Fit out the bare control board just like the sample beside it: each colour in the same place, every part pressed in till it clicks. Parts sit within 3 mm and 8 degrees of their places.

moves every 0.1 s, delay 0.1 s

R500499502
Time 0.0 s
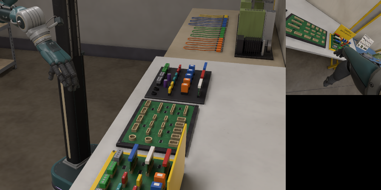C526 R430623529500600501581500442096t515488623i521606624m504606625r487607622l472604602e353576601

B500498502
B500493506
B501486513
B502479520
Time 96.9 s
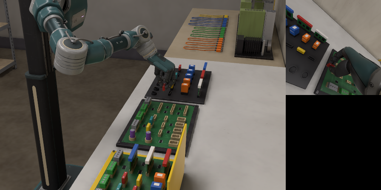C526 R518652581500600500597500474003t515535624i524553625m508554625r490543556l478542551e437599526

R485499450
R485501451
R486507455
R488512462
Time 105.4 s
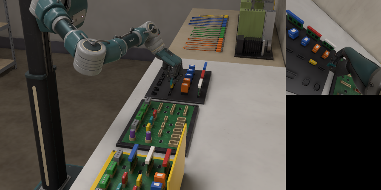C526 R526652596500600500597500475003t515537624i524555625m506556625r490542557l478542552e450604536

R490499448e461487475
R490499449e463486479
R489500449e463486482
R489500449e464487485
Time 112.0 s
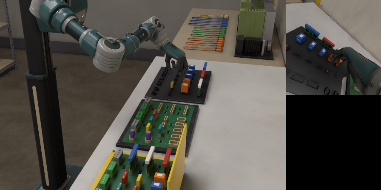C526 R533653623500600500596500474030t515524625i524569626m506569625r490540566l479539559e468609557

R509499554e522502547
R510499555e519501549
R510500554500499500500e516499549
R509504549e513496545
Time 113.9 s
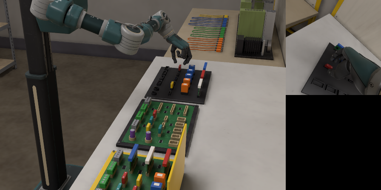C526 R541657665500600500597500474030t515524625i524569626m506569625r490540566l479539559e483607595

R499513500
R499514500i500494500m500495500
R498510501t500505500i500494500m500495500
R499505500t500504500i500494500m500495500
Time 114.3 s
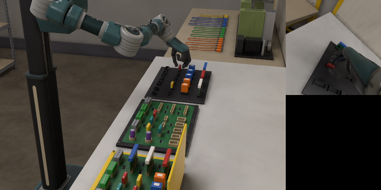C526 R541662665500600500597500474018t515530625i524563626m506564625r490540566l479539559e482609595

R499502500t500505500i500494500m500495500
Rt500505500i500494500m500495500
Rt500505500i500494500m500495500
Rt500501500i499498500m500495500
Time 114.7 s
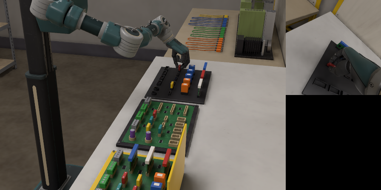C526 R541663665500600500597500474007t515535625i524557626m506558626r490540566l479539559e482610595

R499499501t500503499i499497499m500499499
R499494501t501512496i498493497m500496497r500500499l500500499
R499486500t502521492i498489496m499493496r500500497l501500497
R498475496t503526490i497487495m499490495
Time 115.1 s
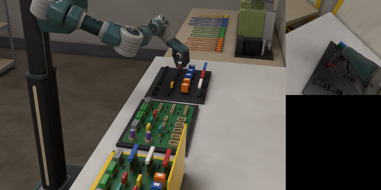C526 R541661665500600500597500475005t515536625i524555626m506556625r490540565l478539559e482610595

R497466491t503524490r500500497
R495467479m499489495r500500497l501500498e505479477
R493474467l500500498e501480465
R491485456i497487494r500500497l500500498e494489457
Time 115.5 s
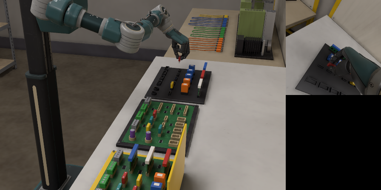C526 R540648659500600500597500474003t515537624i524555626m505556625r490540562l479539555e483604589

R489493450i497486494m500489494r500500497l500500498e488496453
R489498448
R489500449r500501497l500501498
R489501449
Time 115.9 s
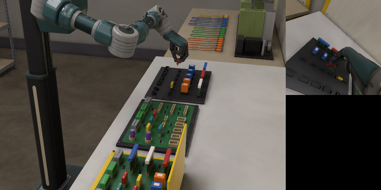C526 R536646637500600500597500474003t515537624i524555626m506556625r491540559l479539553e478601569

R489500449e474496456
R489499449r499501499l500501499e472493458
R489499450499500500500e470493461
R490499450e468492463
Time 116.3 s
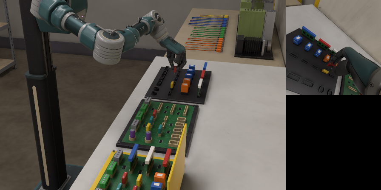C526 R531646614500600500597500474003t515537624i524555626m506556625r490541557l478541551e467600550

R490500450r500502499l500501500
R489500449
R489500449
R489499450
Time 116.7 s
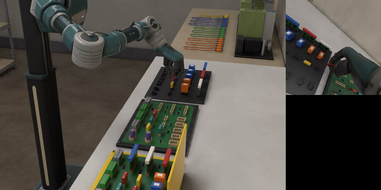C526 R527646591500600500597500474003t515537624i524555626m506556625r490543556l478542551e452597534

R489500450e461488476
R489500449e461487479
R490499449e463488483
R490499450
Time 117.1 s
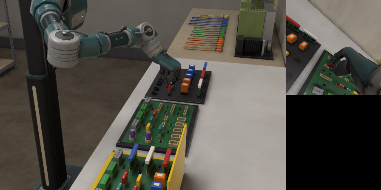C526 R522646569500600500597500475003t515537624i524555626m506556625r490543556l478542551e435592524

R489501450
R489506450
R490512452
R491519457
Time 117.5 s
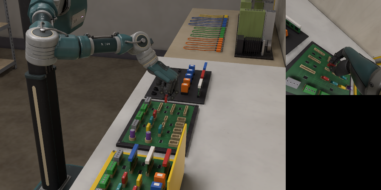C526 R518648546500600500597500474003t515537624i524555626m506556625r490543556l478542551e420589519

R492524464
R495520476
R497513488
R498506497
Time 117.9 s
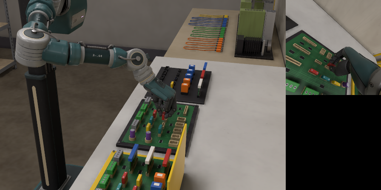C526 R515657532500600500597500475003t515537624i524555626m506556625r490543556l478542551e413589518

hold
R499499501
hold
R500499501500501500500
R500499501501503498500
R499499501502505497500
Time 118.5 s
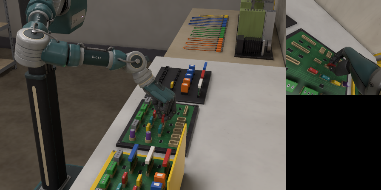C526 R515658532500600500597500474003t515537624i524555626m506556625r490543556l478542551e413589518

R498501501502504498500
R499502502
R500503502
R500503501
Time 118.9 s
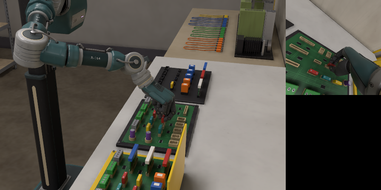C526 R515658532503600503595498469003t515537624i524555626m506556625r490543556l478542551e412590518

R499503501
R499504501
R499507501e502499500
R499510501
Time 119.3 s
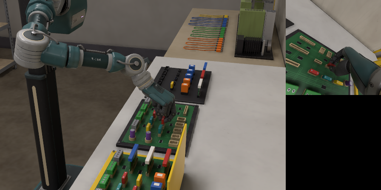C526 R515660532503600503595498469003t515537624i524555626m506556625r490543556l478542551e412590518

R499513501
R498516501
R498515501
R498510501
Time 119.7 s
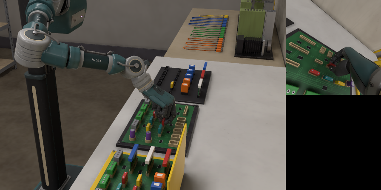C526 R515662532503600502595497469003t515537624i524555626m506556625r490543556l478542551e413590518

R498505501
R498500501
R498498501
R498497501
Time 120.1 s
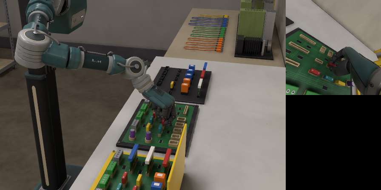C526 R515662532503600503595498469003t515537624i524554626m506556624r490543556l478542551e413590518

hold
hold
Rt502518493i497490496m500492496
Rt501506498i499497499m500497499
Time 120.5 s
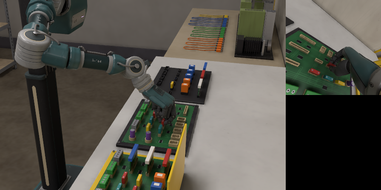C526 R515662532503600503595498469003t515537624i524554626m506556625r490543556l478542551e413590518

R499493501t500499500i500501500m500501500
R499487502t500499500
R500482502t500498500i500502500m500502500
R500483504t500498500i500502500m500502500
